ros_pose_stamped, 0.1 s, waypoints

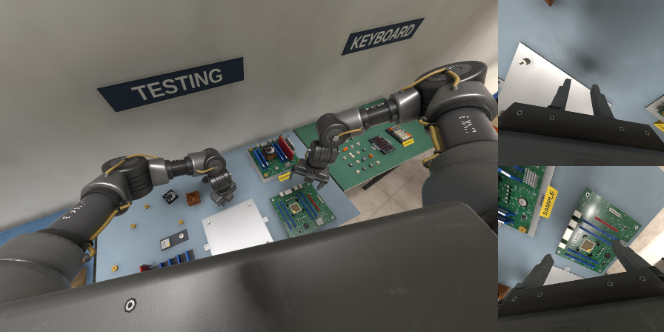R 392 -314 182, 0 0 -100, -58 -82 1, 110. L 426 30 70, 0 0 -100, 60 -80 0, 38. Base. Camera 119 -15 814, 53 -11 -84, -20 -98 0
right_pose: {position: {x: 0.3921, y: -0.3143, z: 0.1822}, orientation: {x: 0.953, y: -0.303, z: -0.001, w: 0.003}}
right_gripper: {position: 0.1100}
left_pose: {position: {x: 0.4256, y: 0.0303, z: 0.0701}, orientation: {x: 0.948, y: 0.318, z: 0.001, w: 0.002}}
left_gripper: {position: 0.0379}
base: {forward: 0.0000, left: 0.0000, turn_left: 0.000}

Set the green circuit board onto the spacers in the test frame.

right_pose: {position: {x: 0.3663, y: -0.3005, z: 0.1451}, orientation: {x: 0.996, y: -0.090, z: -0.001, w: 0.002}}
left_pose: {position: {x: 0.4416, y: 0.1153, z: 0.0780}, orientation: {x: 0.926, y: 0.378, z: -0.001, w: 0.002}}
base: {forward: 0.0004, left: 0.0000, turn_left: 0.000}
